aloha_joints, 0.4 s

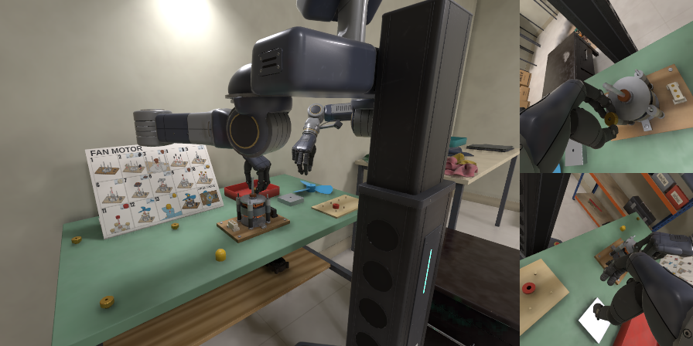R joints 73 96 -91 112 131 -75 -76, 319 -194 151, 0 0 -100, -34 94 0, 40, tips 15 19 124, 24 74 125, 6 74 125, -10 41 66, -21 39 59. L joints 21 89 -91 91 120 -89 -97, 352 29 118, 12 -3 -99, 96 25 11, 19, tips 16 -28 124, 25 -63 126, 6 -62 125, -10 -43 56, -22 -42 51. Torso joints 528. Base. Camera -312 503 388, 78 -58 -26, -60 -80 -2
[0.374, 1.557, -1.593, 1.590, 2.093, -1.556, -1.698, 0.20, 0.016, -0.028, 0.124, 0.025, -0.063, 0.126, 0.006, -0.062, 0.125, -0.010, -0.043, 0.056, -0.022, -0.042, 0.051, 1.266, 1.673, -1.594, 1.959, 2.280, -1.316, -1.330, 0.41, 0.015, 0.019, 0.124, 0.024, 0.074, 0.125, 0.006, 0.074, 0.125, -0.010, 0.041, 0.066, -0.021, 0.039, 0.059, 0.528, 0.000, 0.000, 0.000]

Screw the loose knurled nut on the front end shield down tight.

[0.605, 1.631, -1.637, 1.847, 1.997, -1.099, -0.931, 0.25, 0.016, -0.026, 0.124, 0.024, -0.064, 0.125, 0.006, -0.064, 0.125, -0.010, -0.042, 0.056, -0.022, -0.042, 0.051, 1.267, 1.677, -1.589, 1.959, 2.285, -1.320, -1.328, 0.41, 0.015, 0.019, 0.124, 0.024, 0.074, 0.125, 0.006, 0.074, 0.125, -0.010, 0.041, 0.065, -0.021, 0.039, 0.060, 0.526, 0.000, 0.000, 0.000]
